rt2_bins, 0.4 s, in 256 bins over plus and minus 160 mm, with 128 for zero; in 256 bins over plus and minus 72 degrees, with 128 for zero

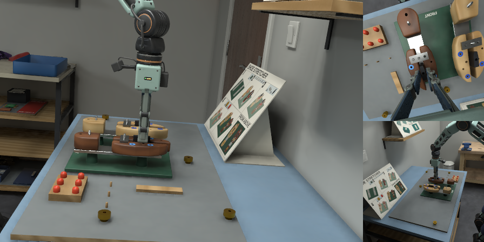R 553 -92 912, 0 0 -100, 0 100 0, 20. Base. Camera 544 -1156 1229, 10 96 -25, 99 -7 10

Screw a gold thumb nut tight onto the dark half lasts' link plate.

0 135 132 149 128 128 149 215 128 128 128
